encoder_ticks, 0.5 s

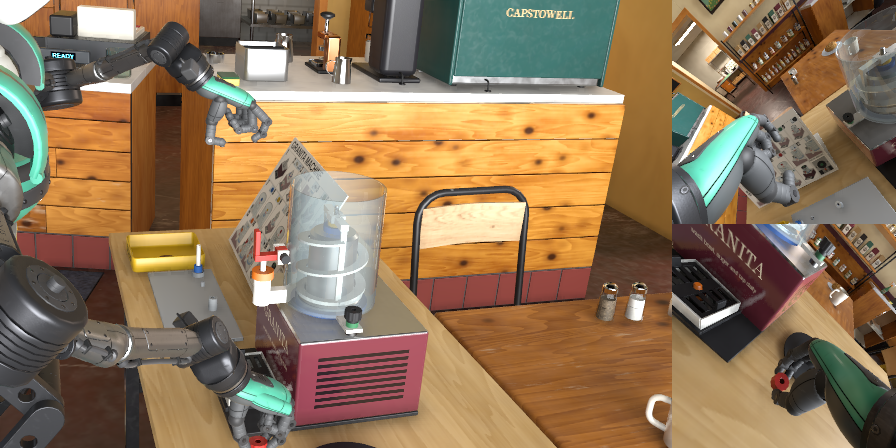R joints 33 73 -71 118 -160 39 -118, 394 -251 53, 0 1 -100, 98 19 0, 19, tips 14 27 124, 24 61 126, 6 62 125, -11 43 56, -22 42 51. L joints 47 65 -32 133 50 -86 52, 453 222 360, 13 -1 -99, -99 0 -13, 30, tips 16 -16 107, 16 -78 107, 6 -43 75, -10 -40 66, -21 -39 60. Torso joints 332. Base. Camera 117 -1238 790, 32 88 -36, 95 -32 8
2420,2879,1244,3387,231,2496,701,19,14,27,124,24,61,126,6,62,125,-11,43,56,-22,42,51,2581,2785,1685,3557,2621,1069,2634,30,16,-16,107,16,-78,107,6,-43,75,-10,-40,66,-21,-39,60,332,0,0,2048

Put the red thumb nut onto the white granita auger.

2540,2986,1318,3525,496,2580,535,5,16,45,119,22,51,123,6,54,122,-11,43,56,-21,41,51,2581,2785,1685,3558,2621,1069,2634,30,16,-16,107,16,-78,107,7,-44,74,-10,-40,66,-21,-39,59,332,0,0,2048
